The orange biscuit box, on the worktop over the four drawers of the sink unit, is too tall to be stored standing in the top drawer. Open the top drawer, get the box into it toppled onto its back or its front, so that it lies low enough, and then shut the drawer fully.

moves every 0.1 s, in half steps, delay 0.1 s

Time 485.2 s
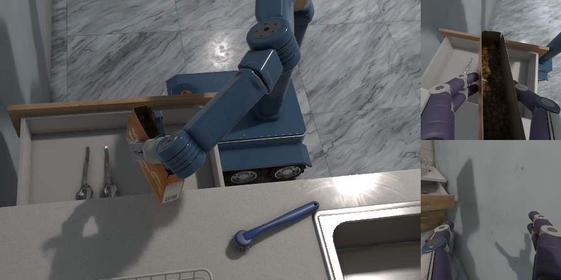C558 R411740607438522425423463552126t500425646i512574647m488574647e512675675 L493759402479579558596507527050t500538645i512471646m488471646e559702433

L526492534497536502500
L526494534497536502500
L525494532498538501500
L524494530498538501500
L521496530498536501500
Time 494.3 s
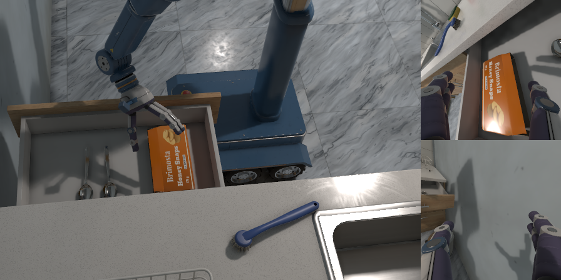C558 R412740607438522425423463552126t500425646i512574647m488574647e512675675 L489793432548560436419558495126t500575646i512426646m488426647e505684475

L442462569489492534500
L447472569489490534500
L452480566490490535500
L454492565492490534500
L453498563493488536500
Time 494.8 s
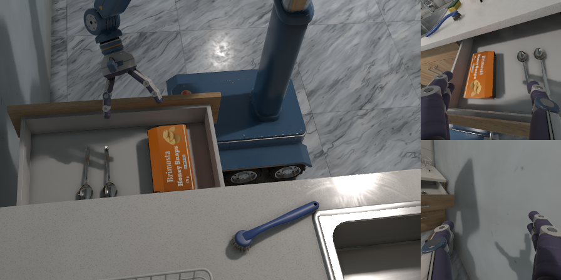C558 R411740607438522425423463552126t500425646i512574647m488574647e512675675 L473785450532566432406529483126t500575646i512426646m488426647e502676498

L454506562494486535500
L453514560497486536500
L452522558499486535500
L451528557502486536500
L452536554503486535500
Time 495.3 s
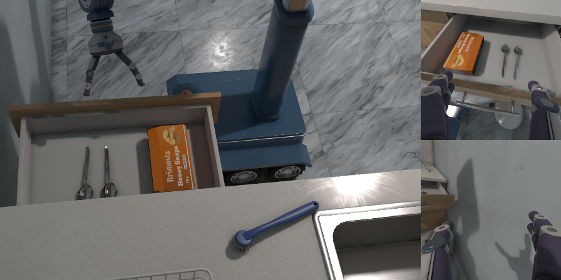C558 R411740607438522425423463552126t500425646i512574647m488574647e512675675 L459788467519571432405496470126t500575646i512426646m488426647e498679515

L452544550503486535500
L454556541501486534500
L456568536499486535500
L464584522493490533500
L474594507490494531500
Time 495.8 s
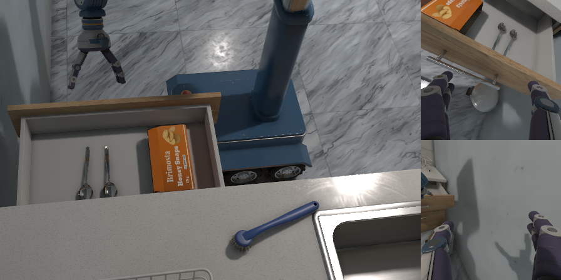C558 R411740607438522425423463552126t500425646i512574647m488574647e512675675 L445804478504575434416467457126t500575646i512426646m488426647e492694522

L487590501485500527500
L495574496485506522500
L504548482489506513500
L507522467
L506512458
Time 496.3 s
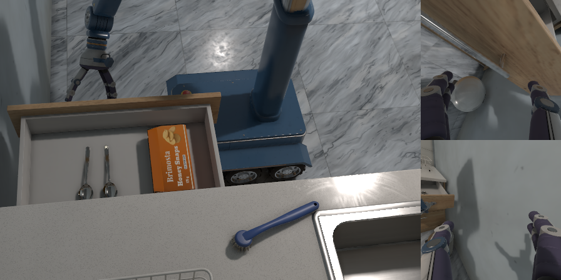C558 R411740607438522425423463552126t500425646i512574647m488574647e512675675 L442823476491567426424448462126t500575646i512426646m488426647e488711519

L509510454
L511506446
L511502434498500501500
L515502412497496502500
L518502396497494502500
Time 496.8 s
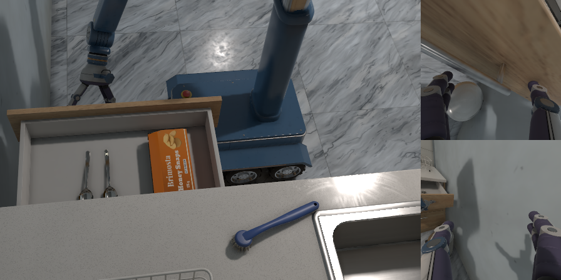C558 R411740607438522425423464552126t500425646i512574647m488574647e512675675 L443825462490566425423447464126t500575646i512426646m488426647e487713506

L518502389498494501500
L519500391497494499500
L520498393496494500500t500499500
L521496394496494500500
L523496393496494500500
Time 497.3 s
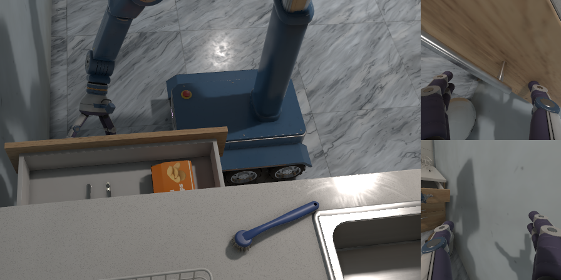C558 R411740607438522425423463552126t500425646i512574647m488574647e512675675 L446826434492563423425445463126t500576645i512426646m488426647e491716486

L523498393496494500500
L523496393494494501500t500499500
L523496393494494501500
L522496396496492500500
L523494398496494500500
